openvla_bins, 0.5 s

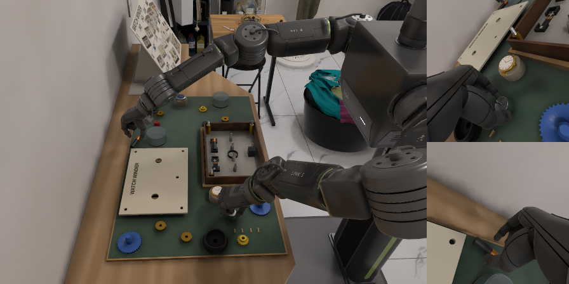R -241 -19 1026, -2 75 67, -96 -20 20, 15, tips 13 20 104, 13 58 105, 5 37 62, -8 34 55, -18 33 50. L 45 176 841, -3 74 67, 96 22 -20, 11, tips 13 -23 104, 13 -55 105, 6 -38 54, -8 -35 48, -18 -35 44. Base. Camera 1539, 3 -75 -67

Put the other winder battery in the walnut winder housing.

127 135 133 128 129 129 48 128 128 128 128 128 128 128 128 128 128 128 128 128 128 128 128 128 128 128 128 128 0 128 128 128 128 128 128 128 128 128 128 128 128 128 128 128 128 128 128
